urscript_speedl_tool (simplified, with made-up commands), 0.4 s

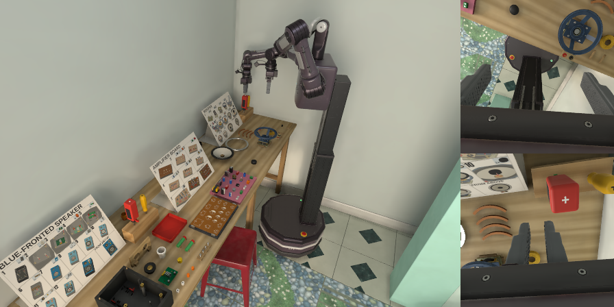R 147 881 2182, 0 100 -1, 48 1 88, 17. L 256 654 1684, 0 100 0, 16 0 99, 110. Base. Camera 1964, 2 57 82, 100 -3 0

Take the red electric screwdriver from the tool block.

right: speedl(in_tool([0.051, 0.101, 0.030, -0.01, 0.01, -0.06]), a=5)
right: rq_move(216)
left: speedl(in_tool([0.001, 0.000, 0.000, 0.00, 0.00, 0.00]), a=5)
left: rq_move(0)
set_base([0.000, 0.000, 0.000])
